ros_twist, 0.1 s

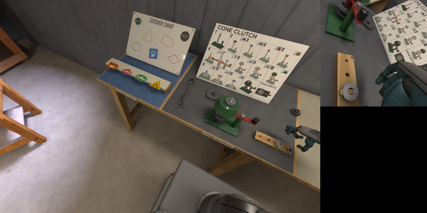R 456 -176 891, 0 0 -100, 71 70 -1, 29, tips 13 11 90, 13 67 92, 5 37 63. Base. Camera 1 193 1460, 48 28 -83, 50 -87 0

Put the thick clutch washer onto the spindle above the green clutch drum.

twist: {linear: {x: -0.024, y: 0.056, z: -0.082}, angular: {x: 0.00, y: 0.00, z: 0.00}}
gripper: {position: 0.029}
thumb: {thumb_x: 0.000, thumb_y: 0.000, thumb_z: 0.000}
index: {index_x: 0.000, index_y: 0.000, index_z: 0.000}
middle: {middle_x: 0.000, middle_y: 0.000, middle_z: 0.000}
cmd_vel: {linear: {x: 0.000, y: 0.000}, angular: {z: 0.00}}
